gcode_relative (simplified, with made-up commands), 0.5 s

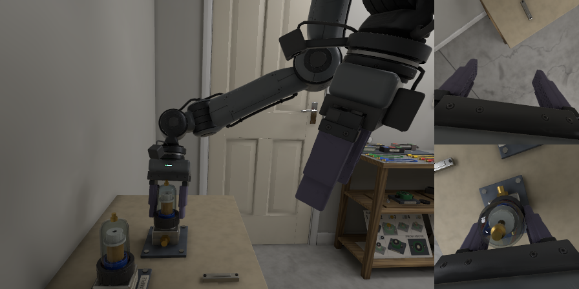R 413 -182 71, 4 34 -94, 99 -11 0, 57. L 201 116 252, 19 -17 -97, -67 -74 0, 94. Base. Camera 353 384 344, -9 -98 -19, -100 8 4

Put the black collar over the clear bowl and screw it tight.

T1 G91 G1 X-6.1 Y3.5 Z-0.4 A0.3 B0.3 C-47.3 S49.1
